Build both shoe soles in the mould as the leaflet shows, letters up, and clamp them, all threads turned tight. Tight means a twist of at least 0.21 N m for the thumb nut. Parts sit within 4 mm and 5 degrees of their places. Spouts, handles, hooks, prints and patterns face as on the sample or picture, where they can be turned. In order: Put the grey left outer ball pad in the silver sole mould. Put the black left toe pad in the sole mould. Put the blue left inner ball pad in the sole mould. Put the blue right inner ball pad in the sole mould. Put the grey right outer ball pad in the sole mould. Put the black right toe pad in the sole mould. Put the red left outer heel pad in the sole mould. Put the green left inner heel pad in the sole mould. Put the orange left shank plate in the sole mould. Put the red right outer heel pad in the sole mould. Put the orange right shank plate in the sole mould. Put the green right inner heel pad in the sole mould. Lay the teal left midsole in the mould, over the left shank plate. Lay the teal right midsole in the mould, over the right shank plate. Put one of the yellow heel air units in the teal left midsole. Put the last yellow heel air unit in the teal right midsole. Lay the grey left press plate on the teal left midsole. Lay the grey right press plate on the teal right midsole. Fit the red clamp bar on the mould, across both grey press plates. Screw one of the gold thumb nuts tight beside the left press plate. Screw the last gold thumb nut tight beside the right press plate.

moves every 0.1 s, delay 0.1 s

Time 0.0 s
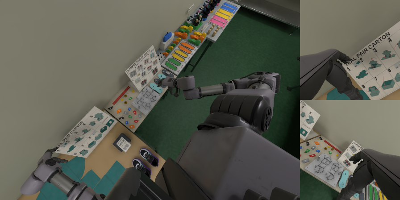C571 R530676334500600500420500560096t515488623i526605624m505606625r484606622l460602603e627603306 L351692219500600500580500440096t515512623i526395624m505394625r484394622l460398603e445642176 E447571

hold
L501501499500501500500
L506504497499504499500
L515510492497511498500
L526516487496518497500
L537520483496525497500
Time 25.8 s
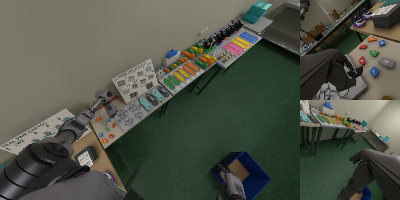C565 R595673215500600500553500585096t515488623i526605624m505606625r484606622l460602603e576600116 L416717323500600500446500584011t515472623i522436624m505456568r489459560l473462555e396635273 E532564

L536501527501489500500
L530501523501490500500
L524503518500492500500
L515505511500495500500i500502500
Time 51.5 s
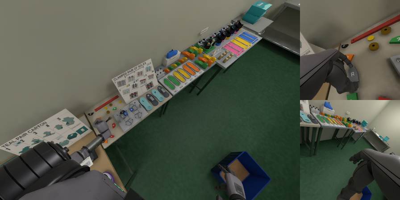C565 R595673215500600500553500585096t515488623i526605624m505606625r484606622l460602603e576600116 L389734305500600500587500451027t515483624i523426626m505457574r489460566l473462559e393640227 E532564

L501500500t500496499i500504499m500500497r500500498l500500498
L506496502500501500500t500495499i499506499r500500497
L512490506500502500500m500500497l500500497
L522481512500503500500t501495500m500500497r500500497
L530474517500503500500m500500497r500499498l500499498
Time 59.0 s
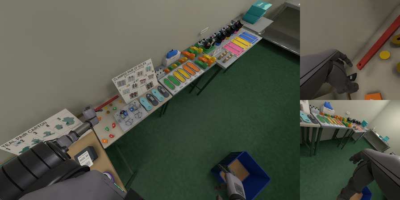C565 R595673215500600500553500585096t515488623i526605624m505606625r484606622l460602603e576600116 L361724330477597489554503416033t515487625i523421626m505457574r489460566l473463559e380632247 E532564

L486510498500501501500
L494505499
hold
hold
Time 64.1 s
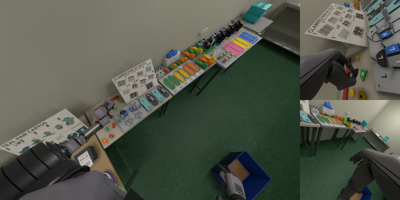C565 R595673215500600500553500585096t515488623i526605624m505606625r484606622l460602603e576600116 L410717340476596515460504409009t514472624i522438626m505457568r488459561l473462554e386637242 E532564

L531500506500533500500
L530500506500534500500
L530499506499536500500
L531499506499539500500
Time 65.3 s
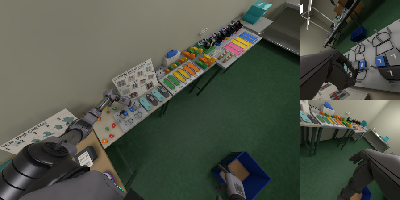C565 R595673215500600500553500585096t515488623i526605624m505606625r484606622l460602603e576600116 L448718348515596525408505539009t514472624i522438626m505457568r488459561l473462554e406638277 E532564

L502504500499504501500
Lt502495499
hold
hold
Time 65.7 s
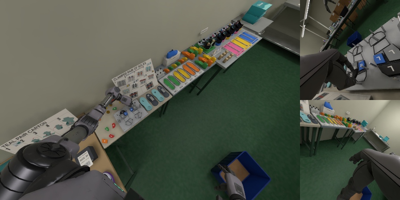C565 R595673215500600500553500585096t515488623i526605624m505606625r484606622l460602603e576600116 L449720348517596522412505548009t515472624i522438626m505457568r488459561l473462554e411638281 E532564

L498505500496500496500
L495509502493500492500
L495512505493500490500
L498509503495500493500
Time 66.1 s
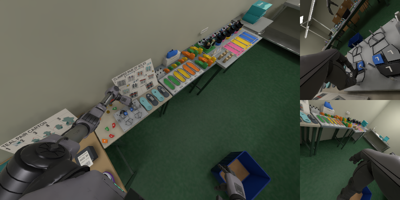C565 R595673215500600500553500585096t515488623i526605624m505606625r484606622l460602603e576600116 L449721348521596519413509548010t515472624i522438626m505457568r488459561l473462554e415636286 E532564

L501505498497500496500e528475537
Re500500500 L500502497498500499500e516483521
L498501498e507492510
hold
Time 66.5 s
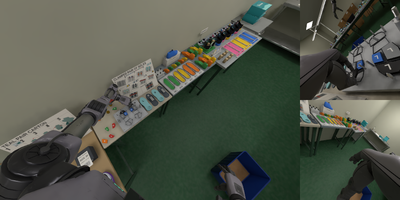C565 R595673215500600500553500585096t515488623i526605624m505606625r484606622l460602603e575600116 L449724348530595513414520547010t515472624i522438626m505457568r488459561l473462554e425627300 E532564

hold
hold
R500501500 Le505493508
R500503500e499504500 Le510488515
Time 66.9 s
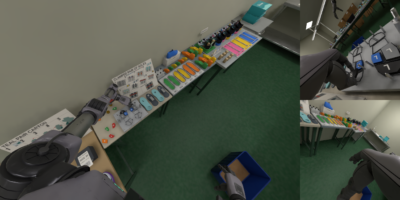C565 R595673215500600500553500585096t515488623i526605624m505606625r484606622l460602603e576600116 L448724348529595513414520547010t515472624i522438626m505457568r488459561l473462554e426626301 E532564

R500505500e499506500 Le511486518
R500507500e500507500 Le509488516
R500507500e501507500 Le507491514
R500506500e501506500
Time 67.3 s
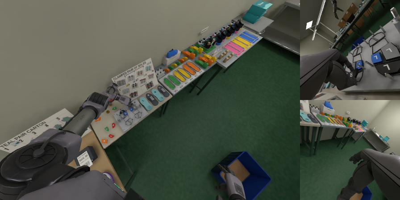C564 R600673216500600500552500586096t515488623i526605624m505606625r484606622l460602603e582600117 L451722346529595514413520545010t515472624i522438626m505457568r488459561l473462554e433619305 E532564

Re500504500
R500501500e500502500
Re500501500
hold
hold
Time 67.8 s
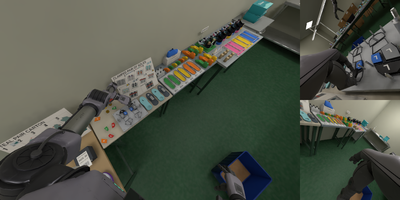C564 R594675216500600500552500585096t515488623i526605624m505606625r484606622l460602603e576602117 L446723348529595513413520546010t515472624i522438626m505457568r488459561l473462554e429619309 E532564

L500502502499500499500t500495499i500504499
L500503502499501498500
L499503499
hold
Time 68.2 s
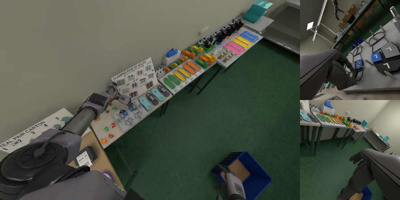C564 R594675216500600500552500585096t515488623i526605624m505606625r484606622l460602603e576602117 L446724348530595512414522546010t515472624i522438626m505457568r488459561l473462554e427623306 E532564

hold
hold
L500500500499500500500
L500499501499501499500
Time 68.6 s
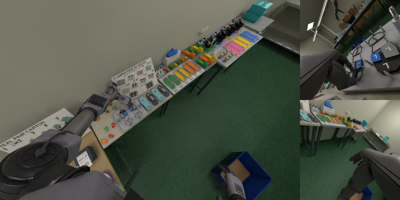C564 R594675216500600500552500585096t515488623i526605624m505606625r484606622l460602603e576602117 L446724348531594512414522546010t515472624i522438626m505457568r488459561l473462554e426624305 E532564

L500499500
L500500499
hold
hold
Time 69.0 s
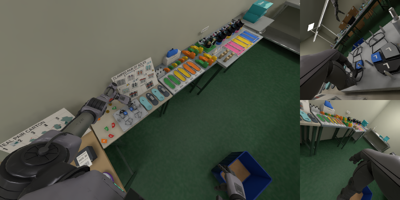C564 R594675216500600500552500585096t515488623i526605624m505606625r484606622l460602603e576602117 L446724348532594511415523547010t515472624i522438626m505457568r488459561l473462554e423628301 E532564

hold
L500499501500499500500e492509490
L500498501e485515482
L500498500500499500500
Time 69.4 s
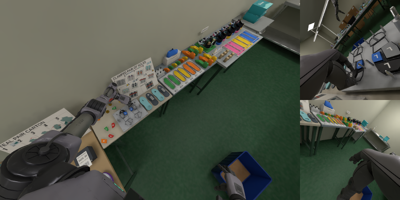C564 R594675217500600500552500585096t515488623i526605624m505606625r484606622l460602603e575602117 L446723348531594511414523546010t515472624i522438626m505457568r488459561l473462554e422629300 E532564

L501499500
hold
hold
hold
R500503500e499504500 L500499500e494506495
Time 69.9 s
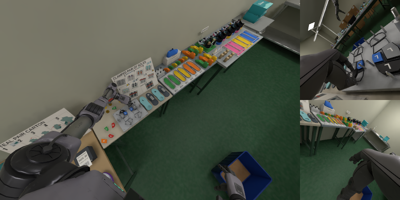C564 R594675216500600500552500585096t515488623i526605624m505606625r484606622l460602603e576602117 L446723348531594511414523546010t515472624i522438626m505457568r488459561l473462554e419632296 E532564

R500507500e499508500 Le488514488
R500511500e500511500 Le483519485
R500512500e501512500 Le484519486
R500512501e501512500 Le486517489
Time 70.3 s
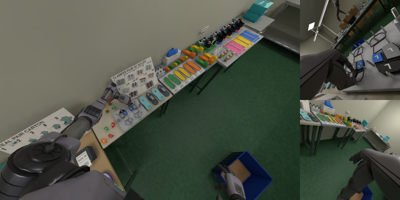C564 R594675216500600500552500585096t515488623i526605624m505606625r484606622l460602603e576603117 L446721348531594511414523546010t515472624i522438626m505457568r488459561l473462554e415635292 E532564

R500509500e500509500 L500500500e490512493
R500505500e501506500 Le493508496
Re502503500
Re501500500
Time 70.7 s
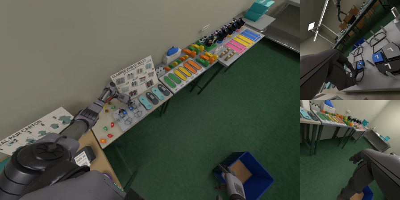C564 R599678212500600500553500585096t515488623i526605624m505606625r484606622l460602603e579605113 L452719345531594511415523547010t515472624i522438626m505457568r488459561l473462554e416638286 E532564

hold
R500501500
hold
L499503501499499499500
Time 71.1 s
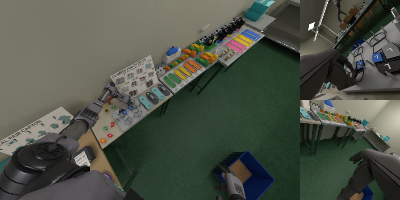C564 R599677212500600500553500585096t515488623i526605624m505606625r484606622l460602603e579605113 L452719345532594511415523547010t515472624i522438626m505457568r488459561l473462554e416637286 E532564

L499508502
L500510502499499499500
L500509501
L500506500
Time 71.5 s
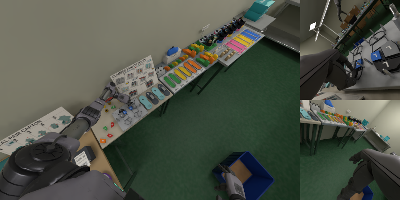C564 R599677212500600500553500585096t515488623i526605624m505606625r484606622l460602603e578605113 L452721346533594510414525545010t515472624i522438626m505457568r488459561l473462554e419636289 E532564

L500504499500500500500
hold
L500502500
hold
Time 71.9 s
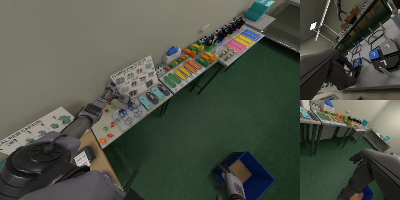C564 R599677212500600500553500585096t515488623i526605624m505606625r484606622l460602603e578605113 L451723346533594510414525545009t514471624i522437626m505457568r488459561l473462554e422634292 E532564

Lt501497499i499506498
hold
Lt501499500i500503499
Lt500500501i500499500
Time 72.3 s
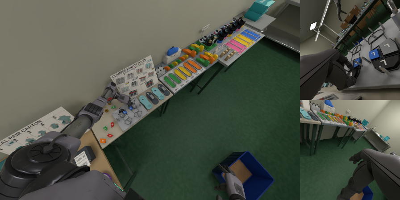C564 R599677212500600500553500585096t515488623i526605624m505606625r484606622l460602603e578605113 L452723346533594510414525545009t514471624i522437626m505457568r488459561l473462554e423634293 E532564

Lt500501500
Li500499500
Lt500503500
Lt500504500i500499500
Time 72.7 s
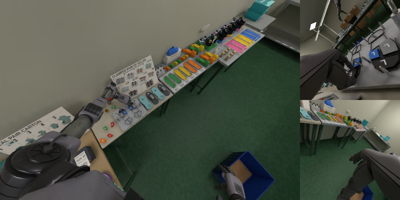C564 R599677212500600500553500585096t515488623i526605624m505606625r484606622l460602603e578605113 L452723346533594510414525545010t514471624i522435626m505457568r488459561l473462554e423634293 E532564

Lt500508501i501494500m500500501r500500501l500500501
Lt500513500i501490499m500500504r500501503l500501503
Lt501518500i501490499m500500505r500501504l500501504
Lt501523500i501491500m500500504r500501504
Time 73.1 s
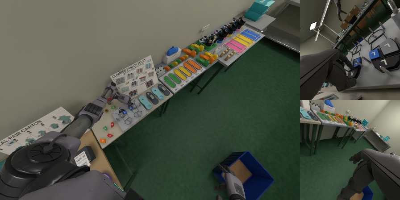C564 R599677212500600500553500585096t515488623i526605624m505606625r484606622l460602603e578605113 L452723346533594510414525545016t514474624i523429626m505457569r489459562l473462556e423634293 E532564

Lt502523500i501494500m500500503l500500502
Lt501521500
Lt501520500l500500501
L498503497
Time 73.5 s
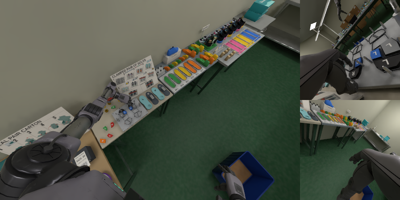C564 R599677212500600500553500585096t515488623i526605624m505606625r484606622l460602603e578605113 L452723346533594511414525545032t515485623i523420626m505457574r489460565l473463559e422634292 E532564

L498499497t501511500
L501490500t500492501
L497480497500500500500t500488501
L495471491500500501500t499488500
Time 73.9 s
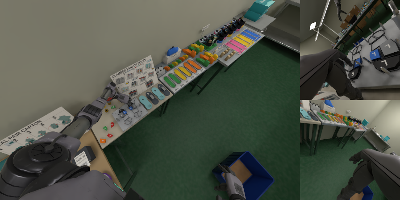C564 R599677212500600500553500585096t515488623i526605624m505606625r484606622l460602603e578605113 L451722346532594510414525545047t516500624i524420626m505457574r489460566l473463559e420635290 E532564

L489464479499501502500
L484463468498502504500t500496500
L480468458498502505500
L478477454498502505500
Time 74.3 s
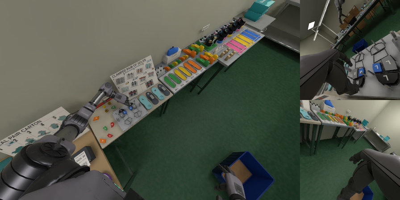C564 R599677212500600500553500585096t515488623i526605624m505606625r484606622l460602603e578605113 L447709338529595509414521546035t515488624i524420626m505457574r489460566l473463559e399637276 E532564

L478487452498502505500
L477495452498502506500
L477499452498502506500
L477500453497502506500
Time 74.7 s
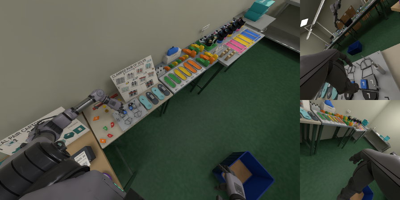C564 R599677212500600500553500585096t515488623i526605624m505606625r484606622l460602603e578605113 L439702322522597507413516548034t515488624i524420626m505457574r489460566l473463559e377624265 E532564

L477502453497502506500
L477505453498502506500
L476512452498502506500
L477520453498502506500
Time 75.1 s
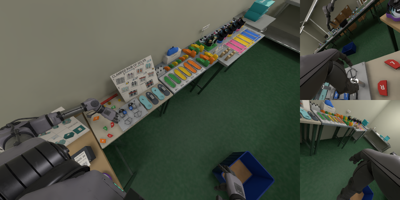C564 R599677212500600500553500585096t515488623i526605624m505606625r484606622l460602603e578605113 L428703300512599503414508550034t515488624i524420626m505457574r489460566l473463559e365609261 E532564

L478528455498501506500
L479532457498501506500
L483533466499501505500
L489532478499501504500
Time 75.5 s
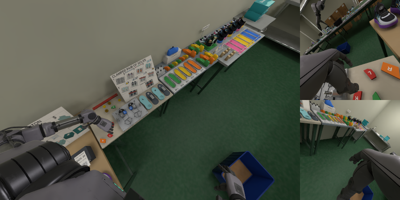C564 R599677212500600500553500585096t515488623i526605624m505606625r484606622l460602603e578605113 L419713281503600501414503551034t515488624i524420626m505457574r489460566l473463559e363610250 E532564

L496525490
L499517497
L499509500
hold
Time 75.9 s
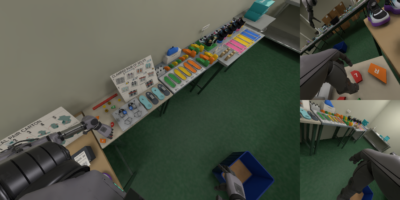C564 R599677212500600500553500585096t515488623i526605624m505606625r484606622l460602603e578605113 L416723275500600500414500552034t515488624i524420626m505457574r489460566l473463559e368620240 E532564

L500501500
hold
hold
L500506500t500501500i500501500
L500511501t500498500i500504500
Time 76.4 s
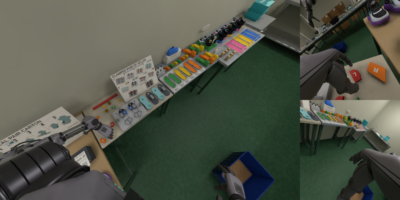C564 R599677212500600500553500585096t515488623i526605624m505606625r484606622l460602603e578605113 L415725275500600500414500552034t515488624i524420626m505457574r489460566l473463559e369621239 E532564

L501510500t500497500i500505500
L501505500t500496500i500505500
Lt500496500i500505500
Lt500496500i500505500
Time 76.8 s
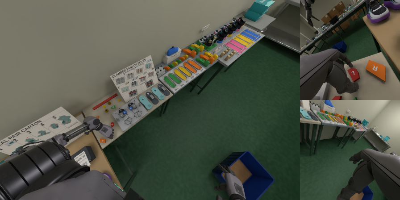C564 R599677212500600500553500585096t515488623i526605624m505606625r484606622l460602603e578605113 L416728275500600500414500552030t515485624i523424626m505457574r489460566l473463559e372625238 E532564

Lt500496500i500505500
Lt500496500i500505500
Lt500499500i500502500
Lt500496499i500504499m500500499l500500499
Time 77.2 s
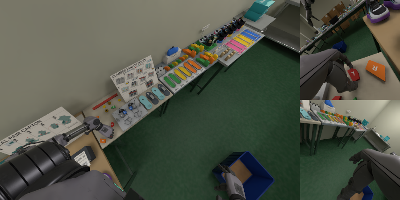C564 R599677212500600500553500585096t515488623i526605624m505606625r484606622l460602603e578605113 L416728275500600500414500552024t515482625i523429626m505457574r489460566l473463559e372625238 E532564

L500500501i499505499m500500497r500499498l500500498
L504496504t500494499i499506499r500500497l500500497
L510490508501501500500m500500497r500500497
L519482514501503500500m500500497r500500497l500500498
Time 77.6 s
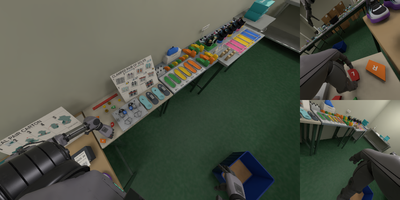C564 R599677212500600500553500585096t515488623i526605624m505606625r484606622l460602603e578605113 L416728276500600500414500552023t515481624i523430626m505457572r489460564l473463558e372625238 E532564

L525476519500505500500l500499498
L530471524500505500500t502495500m500500498r500499498
L533470527500505500500
L534475526500506500500
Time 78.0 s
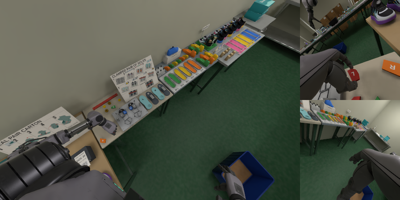C564 R599677212500600500553500585096t515488623i526605624m505606625r484606622l460602603e578605113 L424720281500600500417500556023t514481624i523430626m505457569r489460561l473462555e372626242 E532564

L536480527500506500500
L536486527500506500500
L533492526499505500500
L530498523499505500500
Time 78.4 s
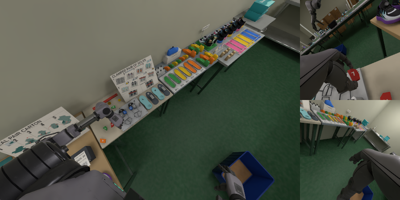C564 R599677212500600500553500585096t515488623i526605624m505606625r484606622l460602603e578605113 L440710294500600501422499563023t515481625i523430626m505457568r488459560l473462555e382635248 E532564

L526503520500505500500
L519507514
L512511509
L504511503500501500500
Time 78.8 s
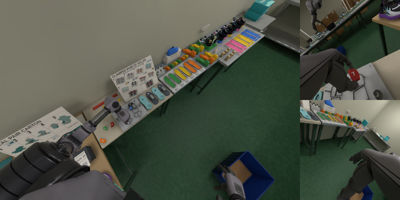C564 R599677212500600500553500585096t515488623i526605624m505606625r484606622l460602603e578605113 L450711302500600500427500568023t515481625i523430626m505457568r488459560l473462555e399645252 E532564

L501509501
L500506500
L500503500
hold
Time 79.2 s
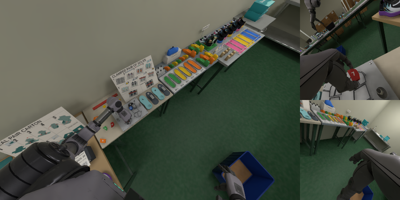C564 R599677212500600500553500585096t515488623i526605624m505606625r484606622l460602603e578605113 L452714303500600500427500569023t515481625i523430626m505457568r488459560l473462555e403647252 E532564

hold
hold
hold
L500506500
L500512499
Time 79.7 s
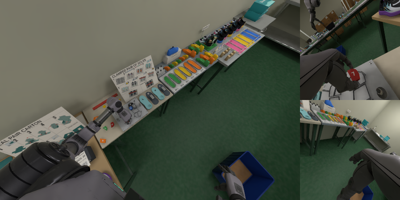C564 R599677212500600500553500585096t515488623i526605624m505606625r484606622l460602603e578605113 L451715303500600500427500568023t515481625i523430626m505457568r488459560l473462555e403647252 E532564

L501516499
L501518499501500501500t500495499
L501515499
L500511499
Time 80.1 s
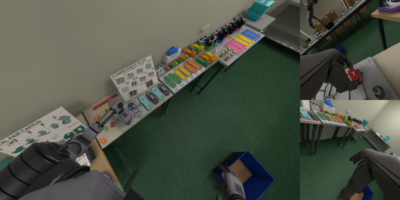C564 R599677212500600500553500585096t515488623i526605624m505606625r484606622l460602603e578605113 L452722303500600501427499568023t515481624i523430626m505457568r488459560l473462555e407649252 E532564

L500506500
L500504501
hold
hold
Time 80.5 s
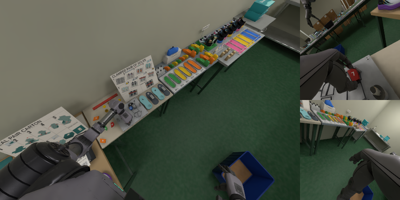C564 R599677212500600500553500585096t515488623i526605624m505606625r484606622l460602603e578605113 L452724303499600501427499568023t515481624i523430626m505457568r488459560l473462555e409650251 E532564

Lt501496499i500503499
Lt500499500i500501500
Lt500501500i500499500
hold
Lt500501500i500499500
Lt500501500i500499500
